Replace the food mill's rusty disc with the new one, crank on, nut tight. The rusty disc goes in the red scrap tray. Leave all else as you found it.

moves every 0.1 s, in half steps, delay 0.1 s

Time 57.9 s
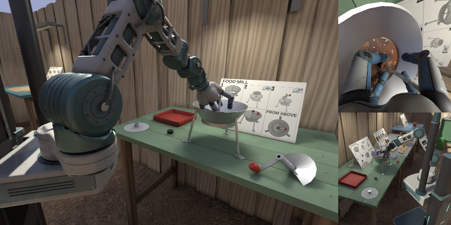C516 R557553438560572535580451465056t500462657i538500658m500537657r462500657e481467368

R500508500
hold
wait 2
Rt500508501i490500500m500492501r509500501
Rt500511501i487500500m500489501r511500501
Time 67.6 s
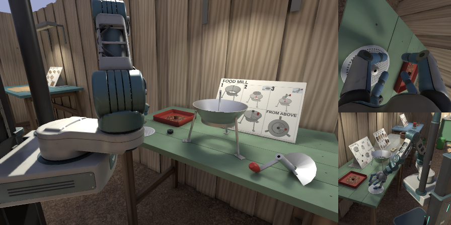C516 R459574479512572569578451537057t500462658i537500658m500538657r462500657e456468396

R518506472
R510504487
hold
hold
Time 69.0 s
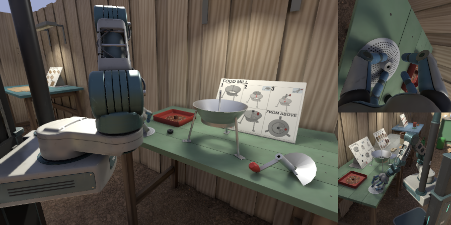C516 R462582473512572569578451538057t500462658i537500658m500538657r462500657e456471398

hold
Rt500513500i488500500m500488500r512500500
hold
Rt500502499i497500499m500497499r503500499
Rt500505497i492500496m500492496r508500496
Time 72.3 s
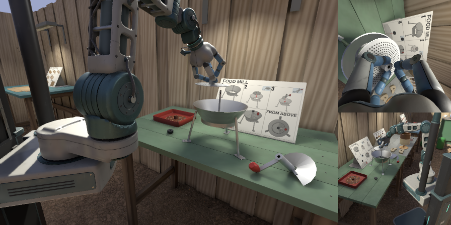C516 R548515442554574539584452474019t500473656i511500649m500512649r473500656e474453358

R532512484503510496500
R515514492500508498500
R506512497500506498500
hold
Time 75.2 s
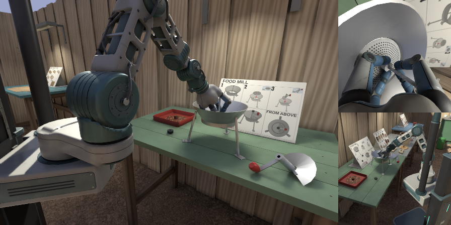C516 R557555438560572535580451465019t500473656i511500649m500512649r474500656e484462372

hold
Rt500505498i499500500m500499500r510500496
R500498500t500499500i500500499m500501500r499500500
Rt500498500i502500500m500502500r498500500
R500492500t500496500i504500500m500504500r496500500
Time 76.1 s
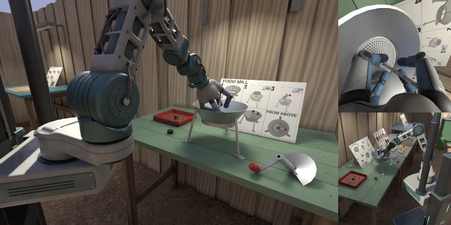C516 R557548438560572535580451465042t500464657i525500653m500525653r465500657e482460370

R482396486504510503500i508500503m500508503
R468406468508516503500
R473432442510518503500i503500501m500503501
R491460418510520501500
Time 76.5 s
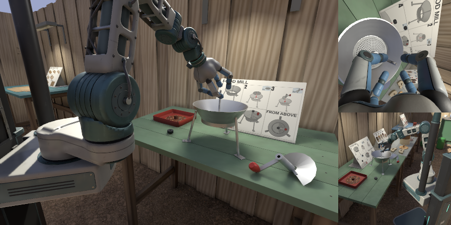C516 R552527433562571534577454457052t500464657i535500657m500535657r464500657e475454359

R511488403510520501500
R524510396510520503500m500501500
R532528395510520503500
R535540400510518501500
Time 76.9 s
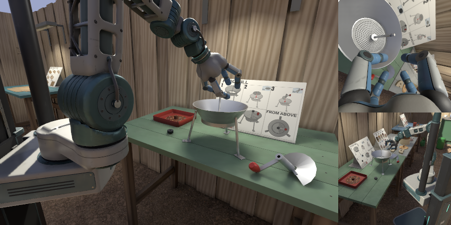C516 R555525412565570530570459442053t500464657i536500658m500536658r464500657e468452346

R539548404510516501500
R540556408510516501500
R541564415510516501500
R542568423510516499500
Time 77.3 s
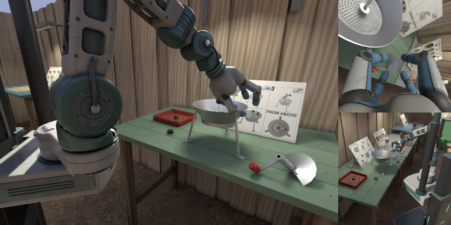C516 R564536392568568527563464431053t500464657i536500658m500536658r464500657e468453341

R544576429510516499500e548524500
R545582435508514499500
R544586443508514499500
R544586457510514499500
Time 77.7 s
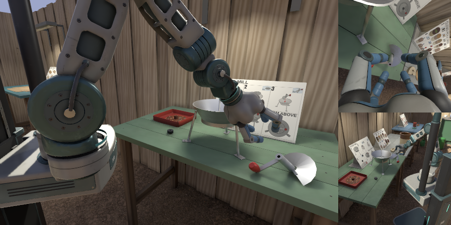C516 R574553377571566523555469422053t500464657i536500658m500536658r464500657e479457342

R538574475508512499500
R526556487506508499500
R512530500
R504510501
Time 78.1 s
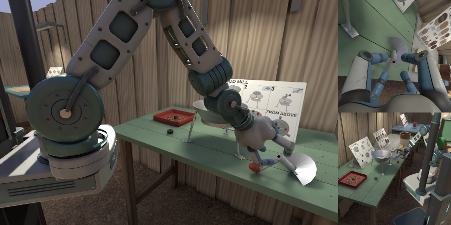C516 R581567372573565522548474417053t500464657i536500658m500536658r464500657e493465344

hold
hold
hold
R514514504
R529528506
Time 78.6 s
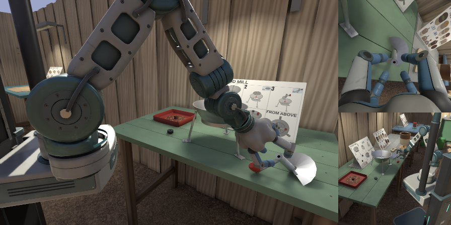C516 R581567372573565522548474417053t500464657i536500658m500536658r464500657e494466344

R541538509
R543540512
R539536511
R531528510
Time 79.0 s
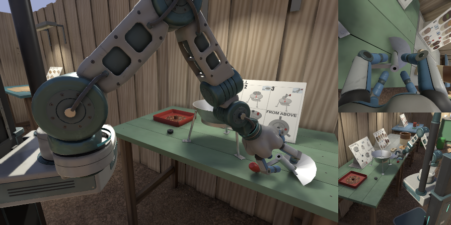C516 R589575374573565522548474417053t500464657i536500658m500536658r464500657e502473347

R516514504
hold
hold
R500500500
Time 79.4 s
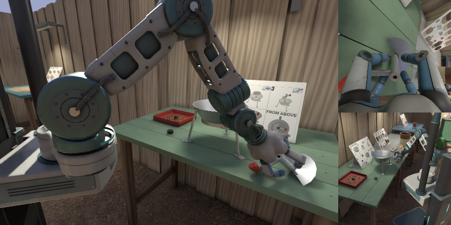C516 R593579375573565522548473417053t500464657i536500658m500536658r464500657e507477349

hold
Rt500511500i488500500m500488500r511500500
hold
Rt500511500i487500500m500487500r512500500
Rt500511500i487500499m500487499r512500500
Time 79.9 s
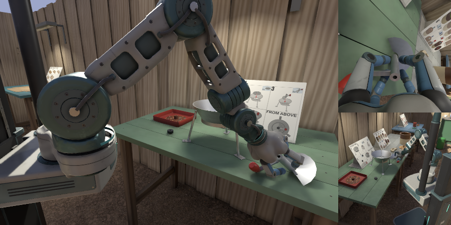C516 R593579375573565522548473417034t500473657i527500658m500527658r472500657e507477349

Rt500510500i494500499m500494499r510500500
Rt500505500i494500500m500495500r505500500
Rt500501499i498500499m500499499r501500499
Rt500511494i481500490m500481491r517500491
Rt500521487i467500478m500468478r531500479
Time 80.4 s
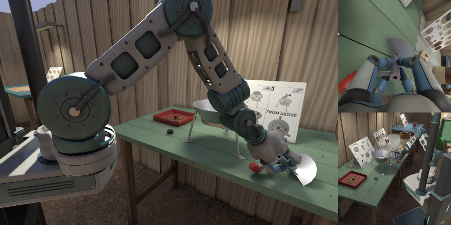C516 R593579375573565522548473417018t500481657i519500658m500519657r481500657e506477349

Rt500525483i461500471m500462472r537500473
Rt500520488i469500479m500469479r529500480e491504495
Rt500519489i469500480m500470480r528500481e481512489
Ri468500479m500469479r530500480e477520487
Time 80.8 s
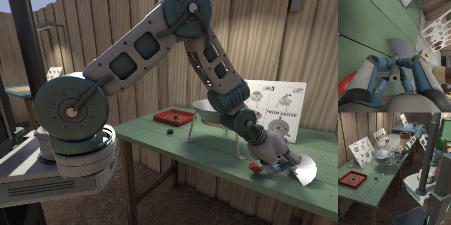C516 R593579375573565522548473417014t500483656i517500657m500517656r483500656e506477348

R500498500t500520489e474524484
Ri468500478e472526484
Re476526487
hold
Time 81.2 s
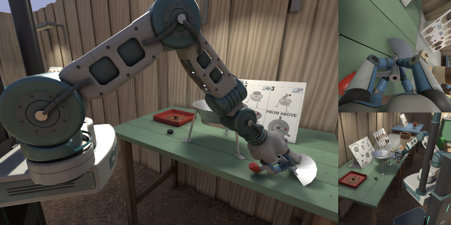C516 R593579375573565521548473417015t500483656i517500657m500517656r483500656e501482345

R500492500
R500480500
R500458500496496501500
R498436500488490502500
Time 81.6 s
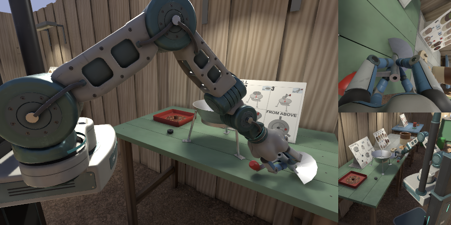C516 R593576375573565522549473417015t500483656i517500657m500517656r483500656e498483344

R497422504481484504500t500523486i464500474m500465474r534500476
R497420508475478503500t500525484i460500470m500461470r537500472e462474485
R496424512473474505500t500528481i457500465m500458465r541500467e465480489
R494426513473474505500e478478497
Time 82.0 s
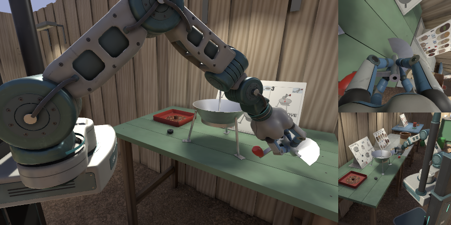C516 R592561376569570521560463429014t500483656i517500657m500517656r484500656e492475342

R494430517473472505500
R491436521473472505500
R491436521475472505500
R489438525475470505500
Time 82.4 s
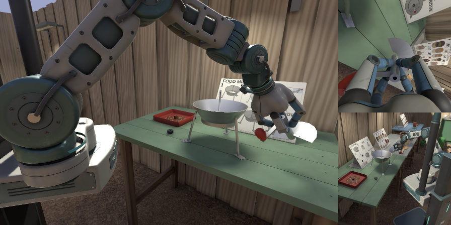C516 R590546380562576520573453451014t500483656i517500657m500516656r484500656e488470342

R488440527475470505500
R488442527477470505500
R488444531479470505500
R486446532479468507500
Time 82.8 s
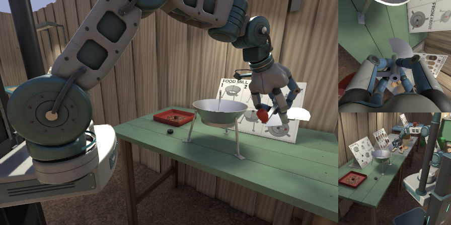C516 R587534385555581519583449478014t500483656i517500657m500516656r484500656e487466344

R484446532479468507500
R481450534479468505500
R481452538481466506500
R481452540483466506500
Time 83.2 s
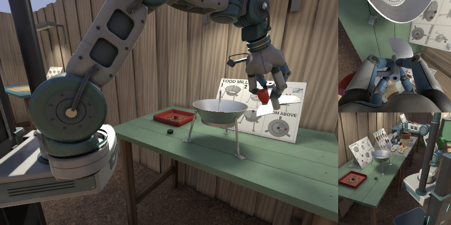C516 R583523392547587519587452506014t500483656i517500657m500516656r484500656e488463347

R481454540483466506500
R478456542483466506500
R476458543485466508500
R476460543485466508500
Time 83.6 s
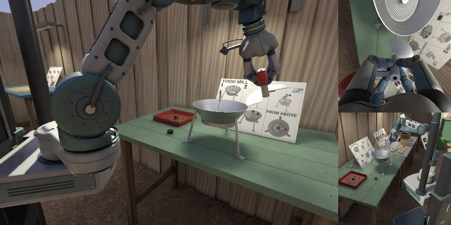C516 R579515399539590519585457531014t500483656i517500657m500516656r484500656e491463352

R476462541485464506500
R476462543487464506500
R476464545487464506500e529514540
R476466545487464506500e537532543
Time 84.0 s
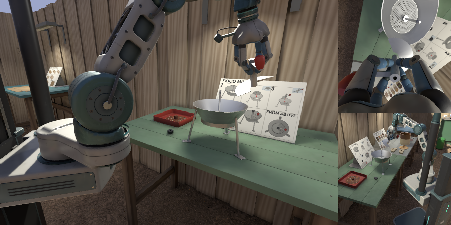C516 R573505409528594518574467559014t500483656i517500657m500516656r484500656e495463359

R474468545487464506500e538538551
R474472543489464507500e529522558
R474474545489464507500e521508557
R474478545487464506500e521504557
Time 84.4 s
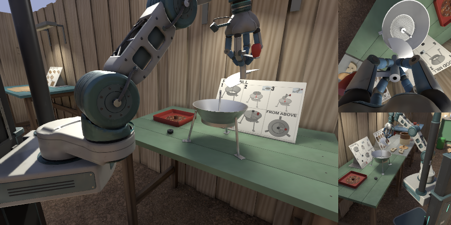C516 R567499419519597516556476579014t500483656i517500657m500517656r484500656e502469370

R474482543487466506500e519506557
R474486541487466504500e515504556
R477490539487464504500e505496553
R477496537489464507500e499490552
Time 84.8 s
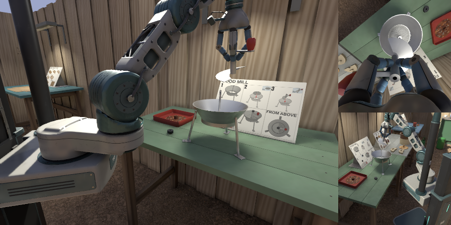C516 R561495428512599511534486593014t500483656i517500657m500517656r484500656e505470382

R479506536489464507500e494490544
R480516530489464507500e495496536
R485528522489464507500t500527482i457501464m501458464r540501467
R489538519489466505500
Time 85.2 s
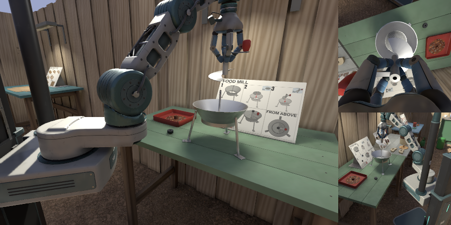C516 R557498434504600505508494600014t500483656i517500657m500517656r484500656e505468391

R494550513491472505500
R495558505493478505500
R498550500498488502500
R498534498500496500500
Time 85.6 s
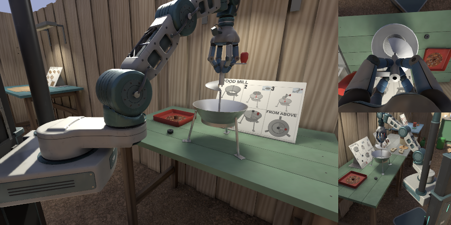C516 R555509437500600500488500599014t500483656i517500657m500516656r484500656e505470393

R498522498
R500518500
R500512500
R500504500
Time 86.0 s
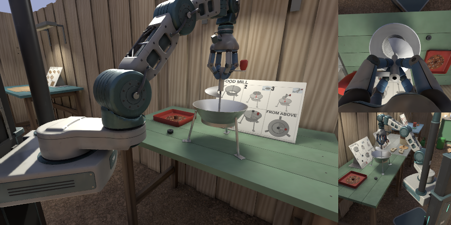C516 R555514437500600500488500599014t500483656i517500657m500516656r484500656e504470390

hold
hold
R500518500
R500538500
R500560498
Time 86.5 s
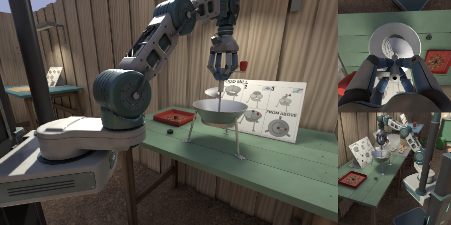C516 R555516437500600500488500599014t500483656i517500657m500516656r484500656e504470389

R500574498
R500580500
R500576500
R500556498
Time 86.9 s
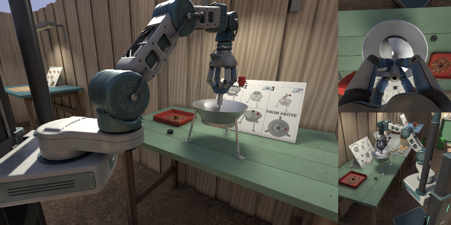C516 R555532437500600500488500599014t500483656i517500657m500516656r484500656e504471387

R500538498
R500524500
R500516500
hold
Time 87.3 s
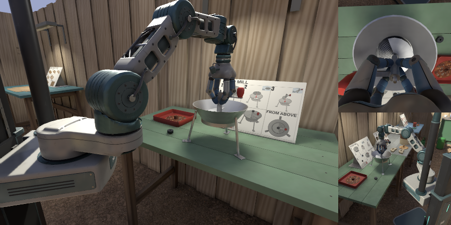C516 R555541437500600500488500599014t500483656i517500657m500516656r484500656e504473386

R500500500
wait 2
Rt500514492i475501485m501476485r523501486
Rt500499500i501500500m500499500r501500500
R500498500t500498500i502500500m500502500r498500500
R500492500t500496500i504500500m500504500r496500500
R500476500t500490500i511500500m500511500r489500500
